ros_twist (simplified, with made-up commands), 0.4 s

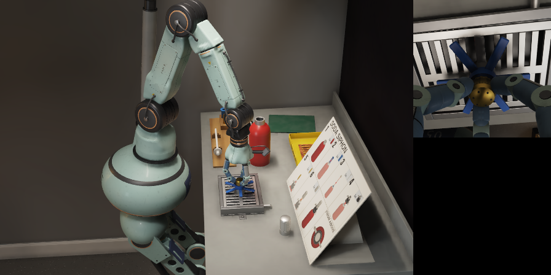R 252 -159 78, -1 1 -100, -58 -82 0, 20, tips 0 -18 146, 16 9 146, -16 8 146. Base. Camera 169 -1586 1124, -1 85 -52, 100 -1 -5

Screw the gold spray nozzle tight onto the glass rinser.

twist: {linear: {x: -0.001, y: 0.001, z: 0.000}, angular: {x: 0.00, y: 0.00, z: -1.24}}
gripper: {position: 0.006}
thumb: {thumb_x: 0.000, thumb_y: 0.000, thumb_z: 0.000}
index: {index_x: 0.000, index_y: 0.003, index_z: 0.002}
middle: {middle_x: -0.001, middle_y: 0.002, middle_z: 0.002}
cmd_vel: {linear: {x: 0.000, y: 0.000}, angular: {z: 0.000}}
